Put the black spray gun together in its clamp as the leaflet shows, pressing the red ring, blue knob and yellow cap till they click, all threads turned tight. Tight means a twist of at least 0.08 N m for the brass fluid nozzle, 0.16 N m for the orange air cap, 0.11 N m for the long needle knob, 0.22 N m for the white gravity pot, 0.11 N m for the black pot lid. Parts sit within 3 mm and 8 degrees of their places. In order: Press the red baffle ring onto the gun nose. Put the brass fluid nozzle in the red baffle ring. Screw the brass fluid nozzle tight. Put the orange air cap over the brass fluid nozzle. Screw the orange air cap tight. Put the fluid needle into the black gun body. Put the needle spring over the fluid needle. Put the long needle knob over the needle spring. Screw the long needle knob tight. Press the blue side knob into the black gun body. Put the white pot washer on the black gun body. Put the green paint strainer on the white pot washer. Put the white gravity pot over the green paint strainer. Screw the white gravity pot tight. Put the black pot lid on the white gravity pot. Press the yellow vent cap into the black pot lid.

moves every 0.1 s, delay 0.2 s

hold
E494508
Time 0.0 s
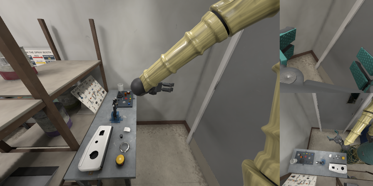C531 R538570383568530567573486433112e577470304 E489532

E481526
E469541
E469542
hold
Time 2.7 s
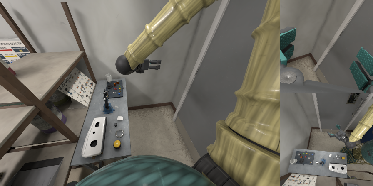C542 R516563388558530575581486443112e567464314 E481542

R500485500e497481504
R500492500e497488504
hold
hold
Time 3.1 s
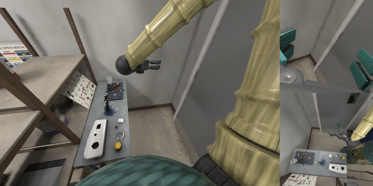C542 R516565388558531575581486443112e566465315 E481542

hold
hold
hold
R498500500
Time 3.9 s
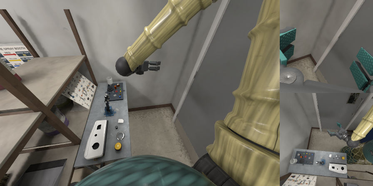C542 R514566388556531577583487445112e564465314 E481542

R456518478494485507500e477489484
R451523473492482507500e473489481
R450527467491481507500e472488478
R451530460489481507500e471489477
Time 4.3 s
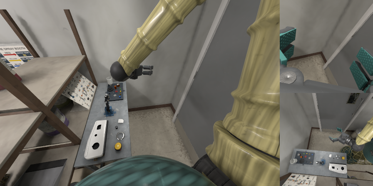C542 R498573380537541583593491463112e554460308 E481542

R454533455487481506500e472490476
R459533453487482505500e473491476
R467532454487484504500e476493478
R475529457487487503500e480495481
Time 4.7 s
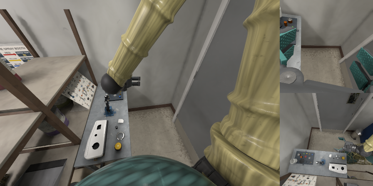C542 R476587360507557582600496494112e539456297 E481542

R482524464489490502500e485496485
R488518472491492501500e490498489
R494512482494495501500e496498493
R498505492496498501500e500499498
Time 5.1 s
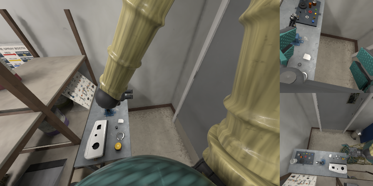C542 R468597346494568573600499508112e531454290 E481542

R499501498e502500500
hold
hold
hold
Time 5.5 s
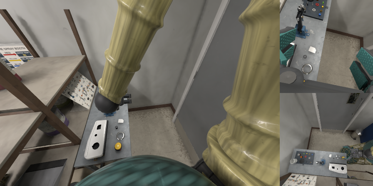C542 R467599343492571570599500511112e530454289 E481542

hold
hold
B500500496
B500500489
B500500482
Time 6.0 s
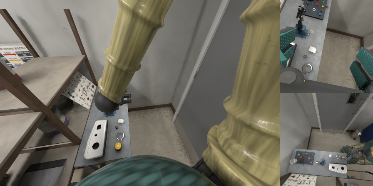C542 R467599343492571570599500511112e531454289 E481542

B500500475
R501500500 B500500469
R501500500 B500500463
B500500457
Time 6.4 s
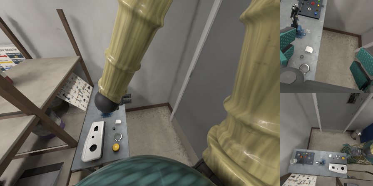C542 R467599343492571570599500511112e532454289 E481542

B500500451
B500500445
R501500500 B500500440
B500500435
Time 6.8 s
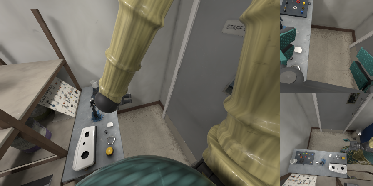C542 R467599343492571570599500511112e533454289 E481542

B500500431
B500500427
B500500424
B500500421
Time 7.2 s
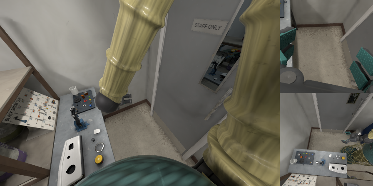C542 R467599343492571570599500511112e533454289 E481542

B500500419
B500500417
B500500415
B500500414
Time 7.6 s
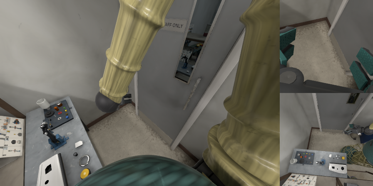C542 R467599343492571570599500511112e534454288 E481542

B500500414
B500500415
B500500416
B500500417
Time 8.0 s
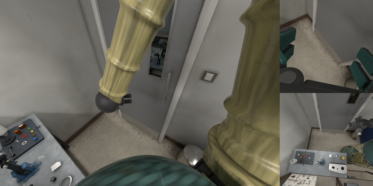C542 R467599343492571570599500511112e531454289 E481542

B500500419
B500500422
B500500425
B500500428
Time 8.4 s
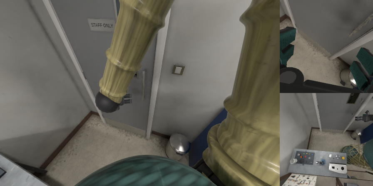C542 R467599343492571570599500511112e533454289 E481542

B500500432
B500500437
B500500442
B500500447
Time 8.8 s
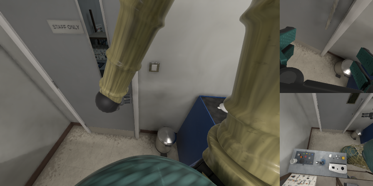C542 R467599343492571570599500511112e533454289 E481542

B500500452
B500500458
B500500465
R499499499 B500500471
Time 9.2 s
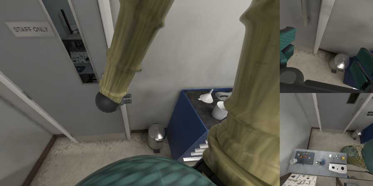C542 R467599343492571570599500511112e532454289 E481542

B500500477
R499500500 B500500484
R498500500 B500500491
hold
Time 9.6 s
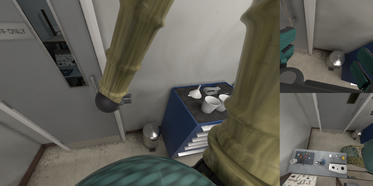C542 R467599343492571570599500511112e531454289 E481542

hold
hold
hold
hold
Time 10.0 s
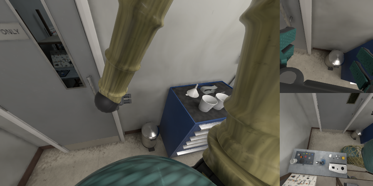C542 R467599343492571570599500511112e531454289 E481542

B503500503
B509500511
B517500520
B525501530
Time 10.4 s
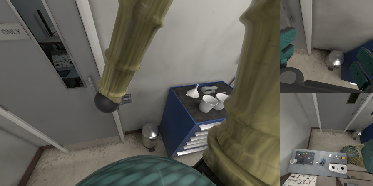C542 R467599343492571570599500511112e530454290 E481542

R498501502 B533501539
R497501501 B540502546
B547502554
B553503560
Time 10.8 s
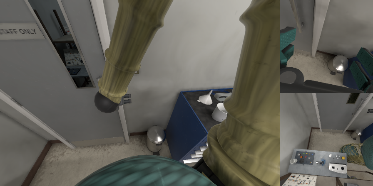C542 R466599343492571570599500511112e530454289 E481542

B557503567
B562504571
B566505576
R498500500 B568505579
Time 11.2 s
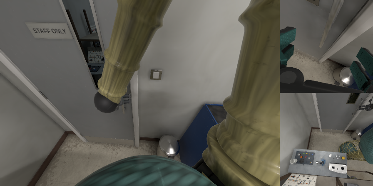C542 R466599343492571570599500511112e530454289 E481542

B570505580
B571505581
B571505581
B570505580
